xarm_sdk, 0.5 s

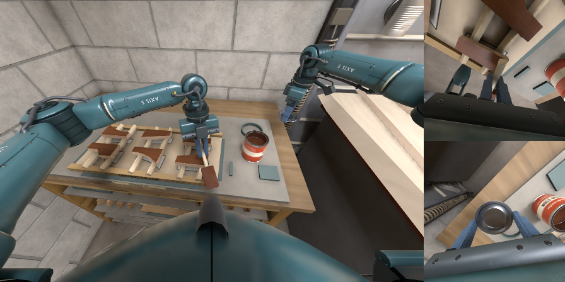R 591 -311 146, 0 0 -100, -80 60 0, 79. L 410 30 118, -26 -8 -96, 29 -96 0, 10. Base. Head 0 46. Camera 110 0 484, 69 0 -72, 0 -100 0
right.set_servo_cartesian([591.2, -311.0, 146.3, -179.8, 0.2, -127.0])
right.set_gripper_position(611)
left.set_servo_cartesian([410.0, 30.3, 118.4, 179.8, 15.5, 16.6])
left.set_gripper_position(77)
base.move(0.0, 0.0, 0.0)
head.move(0.0, 46.0)

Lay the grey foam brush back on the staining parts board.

right.set_servo_cartesian([591.3, -311.0, 146.6, -179.8, 0.2, -127.0])
right.set_gripper_position(536)
left.set_servo_cartesian([404.0, -67.2, 97.3, 179.6, 25.4, 60.3])
left.set_gripper_position(2)
base.move(-0.1, 0.2, 0.0)
head.move(0.1, 45.9)
